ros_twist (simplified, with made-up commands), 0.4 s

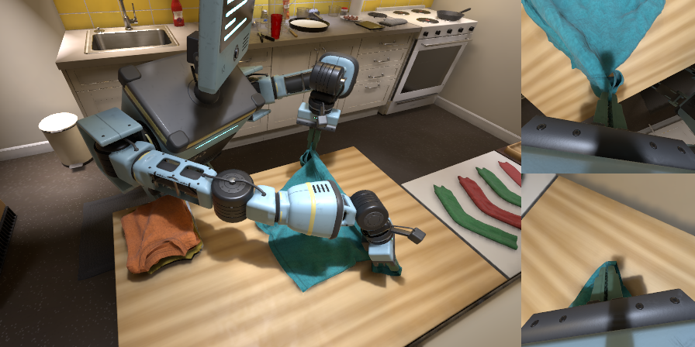R 766 73 26, 53 20 -82, 35 -94 -1, 2. L 416 178 179, 0 0 -100, -94 -35 0, 4. Base. Camera 704 -424 648, -46 57 -68, 75 66 4

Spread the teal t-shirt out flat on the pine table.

right_twist: {linear: {x: 0.000, y: 0.000, z: 0.000}, angular: {x: 0.00, y: 0.00, z: 0.00}}
right_gripper: {position: 0.000}
left_twist: {linear: {x: -0.026, y: 0.037, z: 0.050}, angular: {x: 0.00, y: 0.02, z: -0.40}}
left_gripper: {position: 0.005}
cmd_vel: {linear: {x: 0.000, y: 0.000}, angular: {z: 0.000}}
